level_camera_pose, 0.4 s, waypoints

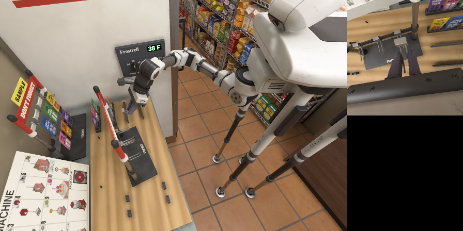R -210 566 488, -49 84 -22, -41 -1 91, 14. Base. Camera 1683, -1 78 63, 100 1 0
R448642372451584478459499591014 B500500500

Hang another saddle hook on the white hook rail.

R454627352453585476454500589000
